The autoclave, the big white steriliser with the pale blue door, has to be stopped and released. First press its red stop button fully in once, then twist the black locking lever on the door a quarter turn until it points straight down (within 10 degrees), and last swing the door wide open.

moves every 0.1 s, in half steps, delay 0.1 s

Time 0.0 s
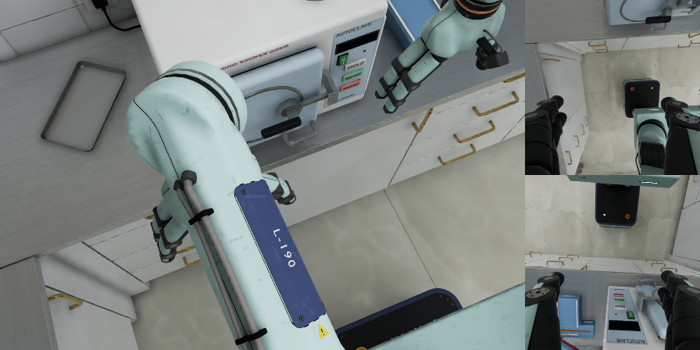C567 R556678368500600500408500462152t500408677i515590678m485590678e631626324 L472663303500600500593500538152t500592677i515409678m485409678e512620227

hold
R499506498500498503500 L508506509503506497500t500496500i500504500m500504500
R493514495499494508500 L520518525505514493500t500493500i500508500m500508500
R488522492500490516500 L534530542508522491500t500490500i500510500m500510500
R484530490502486522500 L544540557513530487500t500490500i500510500m500510500
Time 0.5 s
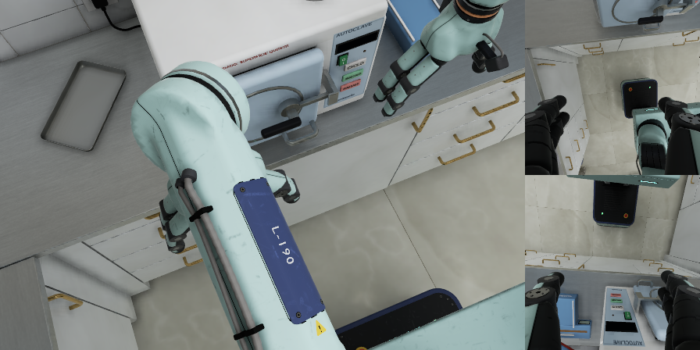C567 R555680367494600500409495458152t500408677i515590678m485590678e635625324 L477667308504600503596495529144t500585677i515418678m485418678e512620228

R480538488501484527500 L550548565519538485500t500491500i500510500m500510500
R477544485501482530500 L550552568523542484500t500493500i500510500m500510500
R475546484502482532500 L544550567529542485500t500494500i500510500m500510500
R475546484504484533500 L537548565533542486500t500494500i500511500m500511500
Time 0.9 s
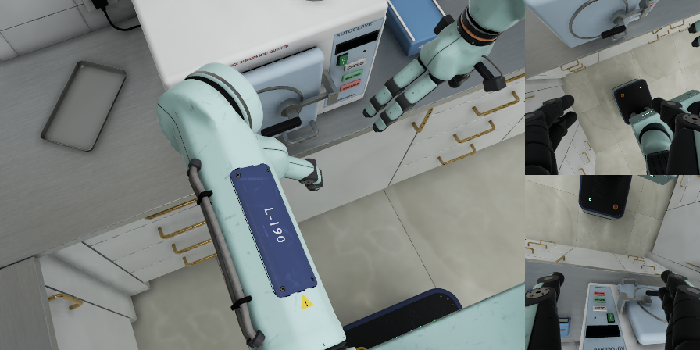C567 R549689364474597499418478447152t500408677i515590678m485590678e645624323 L487678322518597515598482498121t500574677i515430678m485430678e510620231

R475548484504484533500 L528546560535540490500t500493500i500511500m500511500
R473550486505484535500 L520544553537538491500t500493500i500511500m500511500
R473552489508486535500 L511540545539536497500t500492500i500511500m500511500
R476554489509488534500 L502534537542534502500t500492500i500511500m500511500
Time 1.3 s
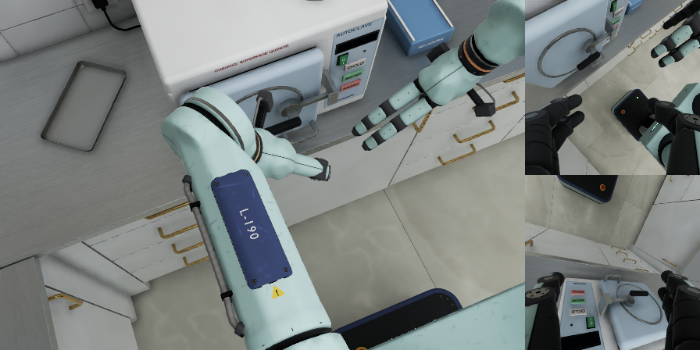C567 R543700361452588499432462437152t500408677i515590678m485590678e654624322 L492687334530590531592481465099t500565677i515444678m485444678e509620232

R474554487512488534500 L497528531543532506500t500491500i500511500m500511500
R472554491513490536500 L489526524546530512500t500491500i500505500m500505500
R473556496516494533500 L484522518545526518500t500491500i500505500m500505500
R476554496518496529500 L482518512542522523500t500491500i500504500m500504500
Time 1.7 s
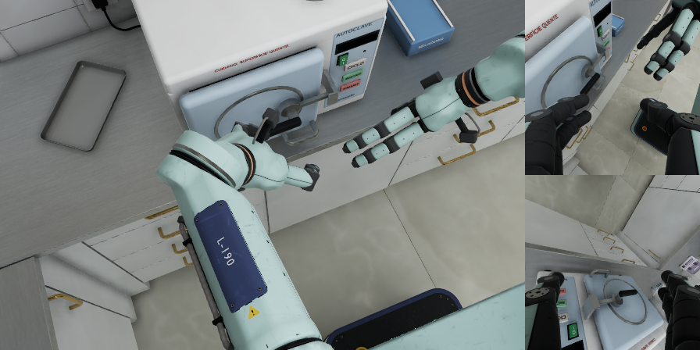C567 R537711360433574503447454429152t500408677i515590678m485590678e659626325 L491693341533580551582503443079t500554677i515453678m485453678e510620229

R476550496523498525500 L482514507538518528500t500491500
R477550500528502521500 L484510505536516532500t500498499i500503499m500503499
R478546502531504519500 L484508503534514536500t500500499i500501500m500501500
R481540502533504515500 L486506501530514540500t500497500
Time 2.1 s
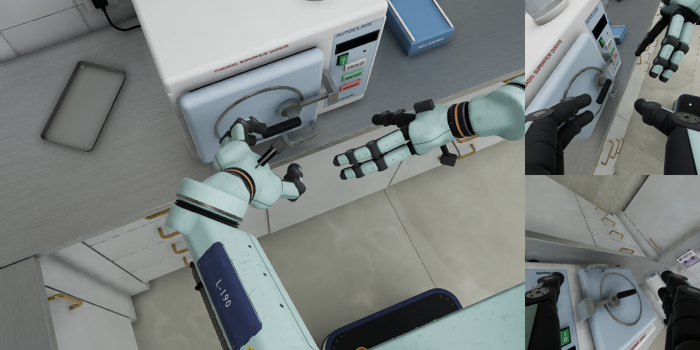C567 R531721360422561516453461421152t500408677i515590678m485590678e656629331 L487695343524570567569537438069t500549676i515457678m485457678e513620222

R484534505535506508500e449498500 L487504500525512544500t500491499i500505499m500505499
R486530508535508502500e440494492 L492504499522510546500t500499500i500501500m500501500
R490524510534510498500 L494504499519510546500t500499500
R492518506532508495500 L496502498515508544500t500501500
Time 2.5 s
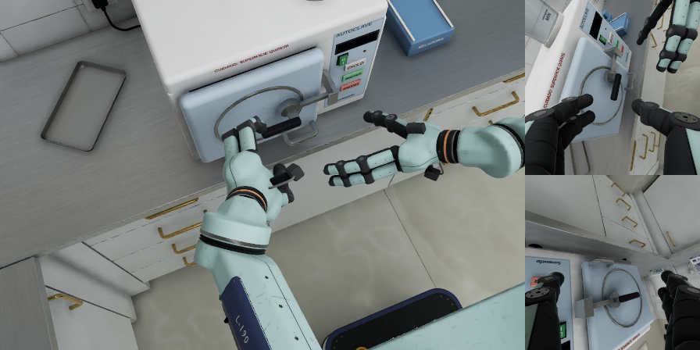C567 R528728362422552535450482415152t500408677i515590678m485590678e645628330 L484696343506562578543569442064t500544676i515458678m485458678e517620215

R495514507528508493500 L499502498510506538500
R497510505523506494500 L502500499508506532500i500499500m500499500
R498506504518504493500 L500500500504504525500
R498504504512504496500 L500500500502502519500
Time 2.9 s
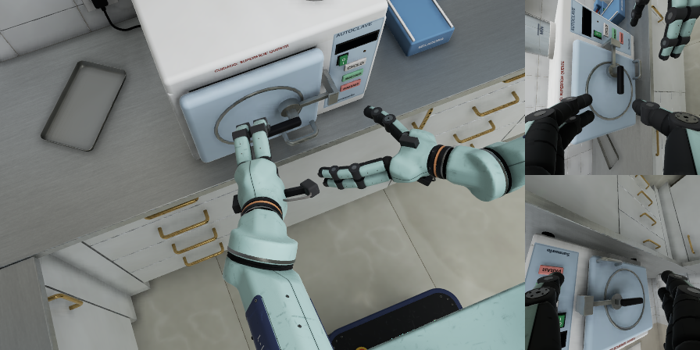C567 R528730364426549545447497416152t500408677i515590678m485590678e636627327 L484696343496558581526579445064t500544676i515458678m485458678e518621211

R498502501507502497500 L503500500502500512500
L501500502501500504500
hold
L500500500
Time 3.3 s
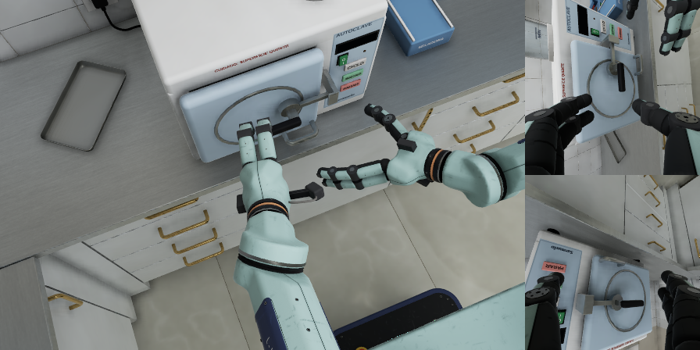C567 R528730364427549547446500416152t500408677i515590678m485590678e634627326 L484696343494557582522581445064t500544676i515457678m485457678e518621210

hold
R498502504 L501502502t500497500i500503500m500503500
R495510509 L505508506498498501500t500494500i500507500m500507500
R491520520 L510516512498494504500t500491500i500510500m500510500
R485528533 L514520517498490507500t500489500i500511500m500511500
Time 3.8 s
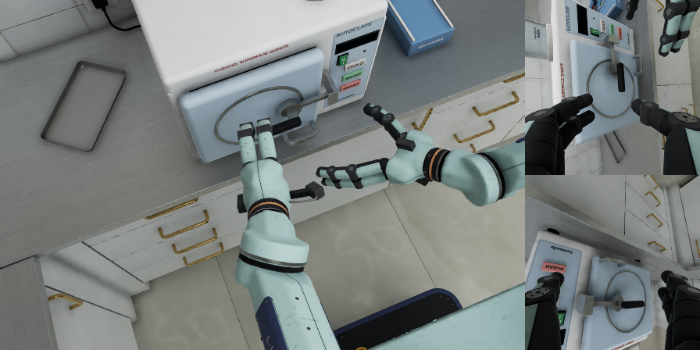C567 R527731365427549547446500416152t500408677i515590678m485590678e632628328 L485697344492558581522581445056t500540676i515462678m485461678e518620212

R485528538 L512520518498490507500t500493500i500506500m500506500
R487522531 L510518515498492504500t500494499i500505499m500505499
R489514527 L509514511498494504500t500500501i500501500m500501500
R490512523499500498500 L509512508498494504500t500498500i500504500m500504500
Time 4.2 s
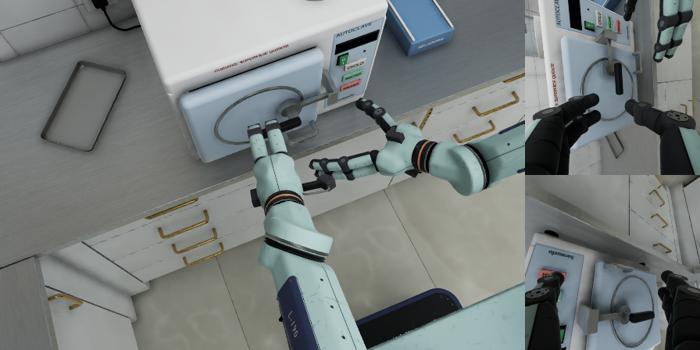C567 R523737373427549547446500416152t500408677i515590678m485590678e628633334 L487701347484558580522581445038t500531676i515470678m485470678e520619217

R492508522 L509512511500494503500t500494499i500505499m500505499
R494506518 L509512511500494503500t500499500i500500501m500500501
R493502516 L509512511498496504500t500499500i500501500m500501500
R494502515 L508512509498496504500t500491497i500508498m500508498
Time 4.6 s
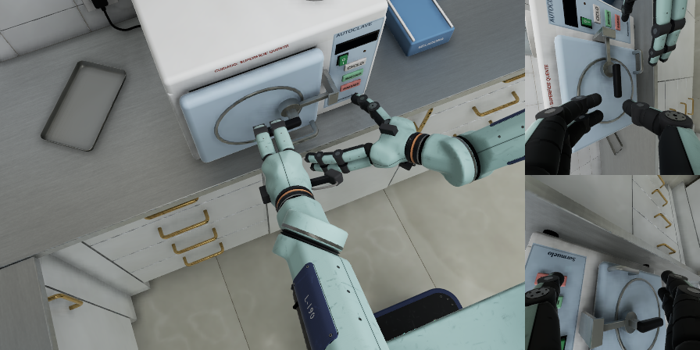C567 R522738377427550547446500416152t500408677i515590678m485590678e627634336 L488704349480558579522581446033t500528676i515473678m485473678e523617222

R496500514 L510514512500494503500t500497499i500503499m500503499
R494500512500498500500 L508514514498492504500t500492498i500507498m500507498
R495500509 L510516512498494504500t500505502i500496501m500496501e497498525
R498500510 L513516516498494504500e482502522
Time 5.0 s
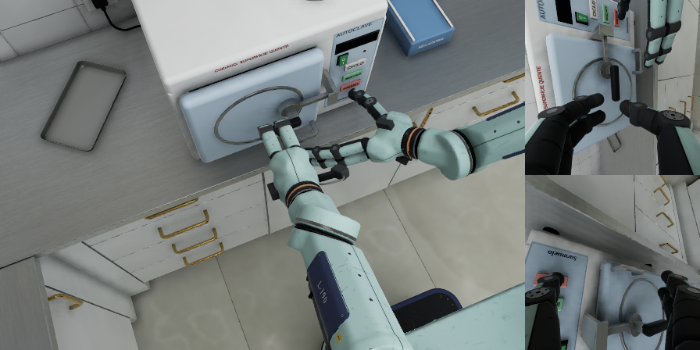C567 R521739380427550547446500416152t500408677i515590678m485590678e627635337 L490707352474559577522581446021t500522674i515478676m485478676e524616227

R495498509 L511516514498494504500
R495500509 L508512509498494504500i500498501m500498501
R496500508 L505508506
R496500508
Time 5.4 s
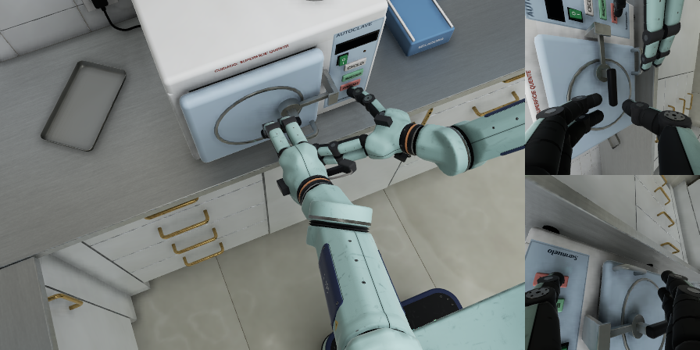C567 R520739381427550547446500416152t500409677i515590678m485590678e627636337 L492710354469559575522581446031t500528676i515473678m485473678e520617230

L500502503
Rt500498499
hold
hold
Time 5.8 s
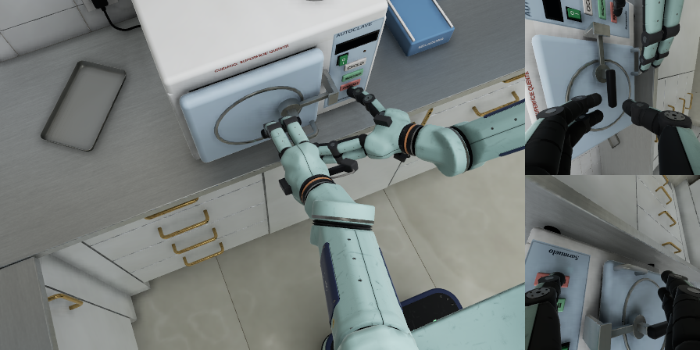C567 R520739381428550548445500417152t500409677i515590678m485590678e626635337 L492710354470559575522581446032t500528676i515473678m485473678e519617231

Rt500497499
hold
Rt500497499 L500500503
Rt500496499
Rt500496498 L498500501
L498500501
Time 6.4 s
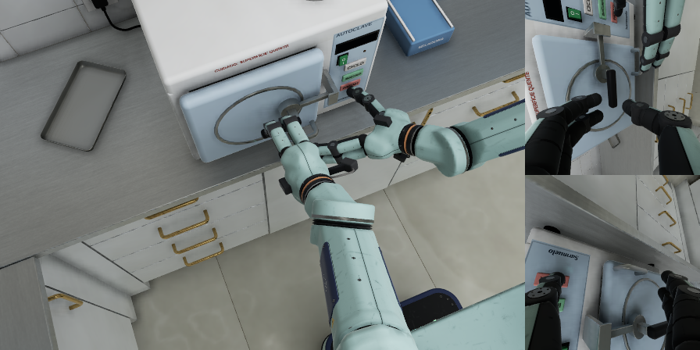C567 R520739381428550548445500417152t500409678i515590678m485590678e626635337 L492710354470559575522581446032t500528676i515473678m485473678e519617231

hold
R504500499t500496498 L496508508501498502500
R517498489 L491518518505498503500
R531496478497498500500 L487528526511500504500
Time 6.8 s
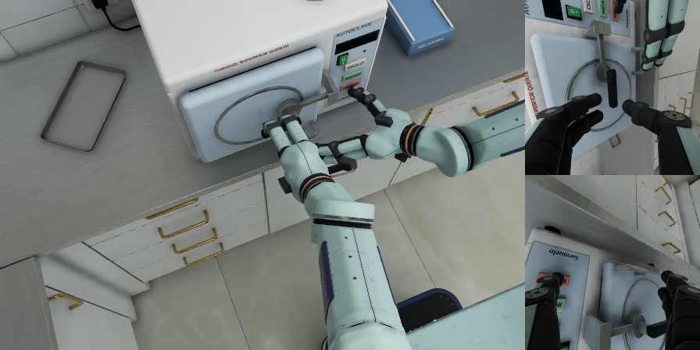C567 R523738380427550547446500416152t500406675i515590678m485590678e628635337 L491712357468556576521583448032t500528676i515473678m485473678e512619232

R542492469496498498500t500500501 L487530531515500506500e390548532
R549488468496498498500t500502501 L486530534516500507500t500499500i500502500m500502500e397552542
R557482475495500497500 L488528536523500510500t500496500i500505500m500505500e403558552
R562476478492500496500 L486526537531500513500i500505500m500505500e404568562
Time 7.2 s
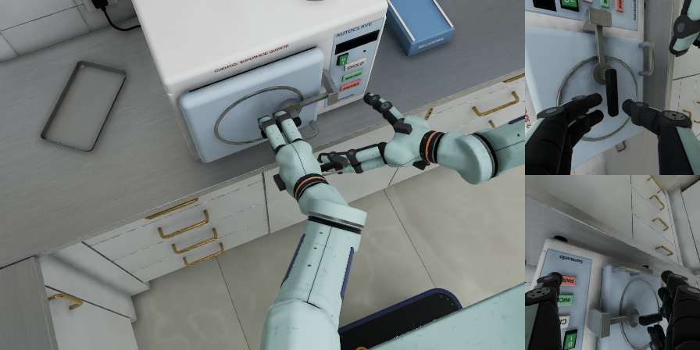C567 R532736374428552545446498416152t500407676i515590678m485590678e637630332 L488718364466546582517589458028t500526676i515475678m485475678e490630241

R566470483489500496500 L488520533535500515500t500496500i500505500m500505500e416572568
R569466490489500496500 L492512525537500517500t500496500i500505500m500505500e432570568
R572462496488498494500 L495504517537500517500t500496500i500505500m500505500e438570563
R570460500487498493500 L496502511534500514500t500496501i500505500m500505500
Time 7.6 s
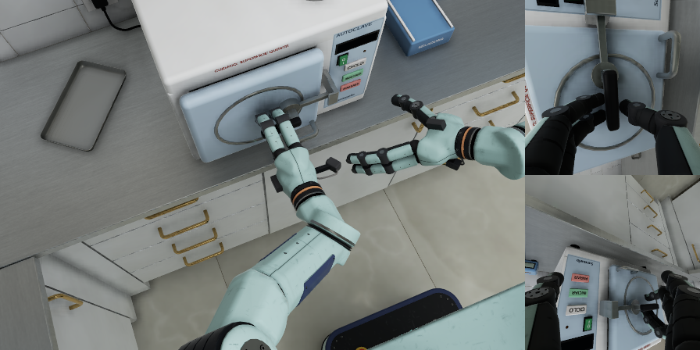C567 R547729371429558541446493416152t500408676i515590678m485590678e653624323 L486720369463519591507598482017t500521676i515481678m485481678e475645255

R559464506488500494500 L495500507527500511500t500496501i500505500m500505500
R546470506489500496500 L494500502519500508500t500495500i500505500m500505500
R539474507489500496500 L497498500512498506500t500494500i500505500m500505500
R531478506492500496500 L500498500508498504500t500494500i500505500m500505500
